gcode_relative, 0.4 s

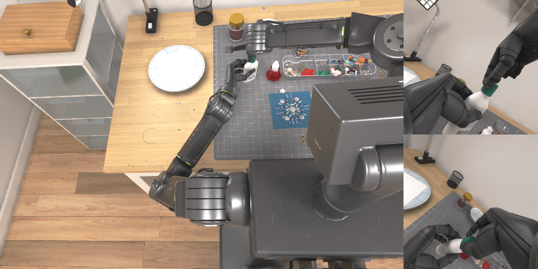R 565 91 982, -1 -1 -100, 100 -6 -1, 5, tips 15 26 104, 13 51 105, 6 37 57, -8 35 50, -18 34 45. L 566 91 929, 51 -84 -18, -86 -48 -17, 19, tips 13 -21 104, 16 -53 105, 5 -53 105, -9 -52 102, -22 -48 91. Camera -49 174 1706, 42 9 -90, 1 -100 -9

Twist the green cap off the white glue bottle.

T1 G91 G1 X-0.2 Y-0.2 Z0.4 A-0.1 B-0.1 C37.9 S0.0
T1 M100 (thumb) 1.1 5.6 -1.7
T1 M100 (index) 0.8 -5.9 -2.1
T1 M100 (middle) -0.9 -0.1 0.2
T1 M100 (ring) 0.1 0.8 0.2
T1 M100 (little) -0.3 0.9 0.0
T2 G91 G1 X1.0 Y-1.1 Z0.3 A0.2 B-0.4 C-15.8 S4.4
T2 M100 (index) 0.1 -1.9 0.7
T2 M100 (little) -0.4 -1.1 0.4
